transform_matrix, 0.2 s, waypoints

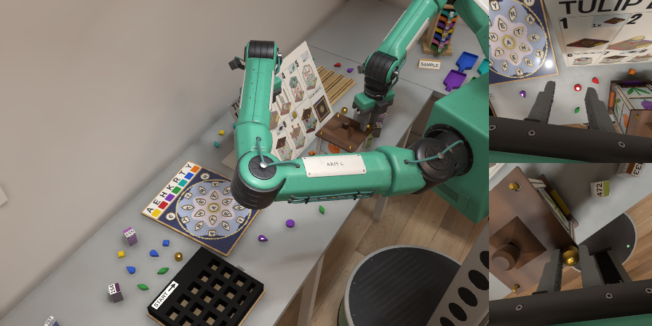R 363 94 178, 0 0 -100, -15 -99 0, 22. L 503 397 261, -1 0 -100, 7 -100 -1, 40. Base. Camera -318 1025 1176, 56 -39 -73, -58 -82 -1
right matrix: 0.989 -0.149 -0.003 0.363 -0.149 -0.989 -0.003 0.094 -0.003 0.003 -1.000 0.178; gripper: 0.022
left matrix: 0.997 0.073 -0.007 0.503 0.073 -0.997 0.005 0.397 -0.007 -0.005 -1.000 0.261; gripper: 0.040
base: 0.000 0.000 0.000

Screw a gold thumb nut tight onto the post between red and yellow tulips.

right matrix: 0.798 -0.602 -0.003 0.363 -0.602 -0.798 -0.014 0.093 0.006 0.013 -1.000 0.178; gripper: 0.000
left matrix: 0.997 0.073 -0.007 0.503 0.073 -0.997 0.005 0.397 -0.007 -0.006 -1.000 0.261
